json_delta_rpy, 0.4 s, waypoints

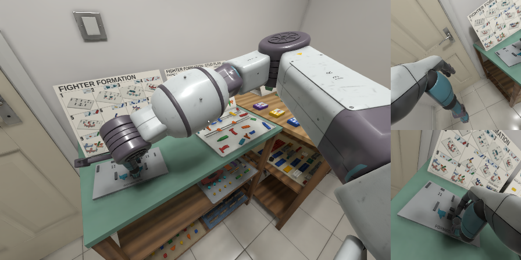R 654 -65 22, -1 1 -100, 97 -23 -1, 1, tips 24 43 134, 27 73 135, 9 56 79. L 541 345 244, 0 0 -100, -100 0 0, 119, tips 22 14 152, 30 -130 154, 6 -130 154. Base. Head -34 36. Camera 250 -49 448, 68 -45 -58, -55 -83 0

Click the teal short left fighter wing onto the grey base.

{"right": {"position": {"x": 1.0, "y": -0.7, "z": -6.1}, "rotation": {"roll": -0.4, "pitch": 0.3, "yaw": -0.5}, "grip": 0.00, "thumb": {"thumb_x": 0.7, "thumb_y": 4.9, "thumb_z": -2.0}, "index": {"index_x": 0.6, "index_y": -3.3, "index_z": -1.7}, "middle": {"middle_x": 0.0, "middle_y": -0.7, "middle_z": 0.6}}, "left": {"position": {"x": 0.1, "y": -0.1, "z": 0.1}}, "base": {"forward": 0.0, "left": -0.2, "turn_left": 0.0}, "head": {"pan": 0.1, "tilt": 0.0}}
